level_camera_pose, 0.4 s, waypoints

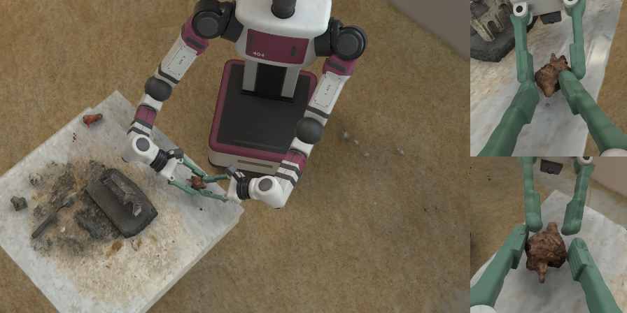R -47 1738 687, 81 48 -33, -38 0 -92, 46. L -15 1732 674, -88 44 21, 23 -1 97, 25. Camera 1785, 4 91 41, 100 -4 0
R488934422581548467462500408046 L496933418412544521523499597025

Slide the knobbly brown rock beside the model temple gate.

R488934422581548467462500408037 L496933418412544521523499597000
